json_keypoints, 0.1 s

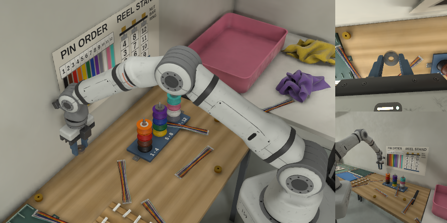R 563 -458 920, 4 -6 -100, -81 -58 0, 35. Base. Camera 627 495 1896, -27 -70 -66, -93 36 1
{"arm": {"points": [557.7, -451.4, 1039.9, 585.2, -442.1, 920.3, 540.7, -474.1, 920.2]}, "base": [0.0, 0.0, 0.000]}

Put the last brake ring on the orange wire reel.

{"arm": {"points": [504.6, -461.0, 1057.7, 528.3, -453.9, 938.0, 490.3, -481.2, 938.0]}}
